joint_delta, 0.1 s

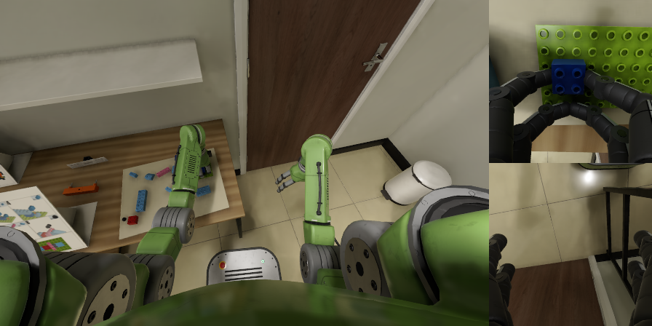R joints 9 -36 66 82 59 -146 -40, 385 -247 103, 0 0 -100, 0 100 0, 126, tips 18 -74 147, 18 74 147, -18 74 147, -18 -74 147. L joints -7 6 33 62 136 124 -26, 534 145 30, 2 1 -100, 98 18 2, 24, tips 19 18 144, 18 -23 145, -18 -5 141, -18 5 141. Torso joints 711. Base. Camera 95 -7 783, 52 -4 -85, -9 -100 0

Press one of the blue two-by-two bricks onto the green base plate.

R499504502494501498503500 L504507479491522473510485t500470484i500547474m500527482r500473482 T499 B500500500
